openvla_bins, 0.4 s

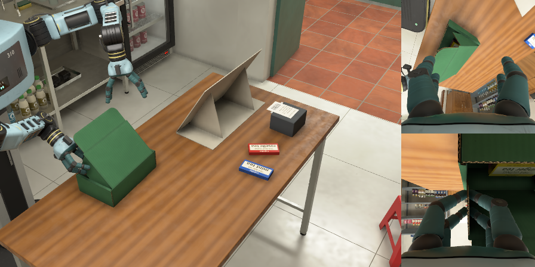R -393 119 1615, 72 69 -1, 51 -52 68, 0, tips 19 -6 129, 19 6 130, -19 6 130, -19 -6 130. L -265 -136 1674, 15 91 39, 99 -14 -7, 112, tips 19 66 131, 19 -66 131, -19 -66 131, -19 66 131. Base. Camera 1984, 0 -79 -61

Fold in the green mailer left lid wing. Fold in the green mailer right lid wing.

128 128 128 128 128 128 0 128 128 128 128 128 128 128 128 128 128 128 128 115 161 102 155 165 167 255 128 128 128 128 128 128 128 128 128 128 128 128 128 128 128
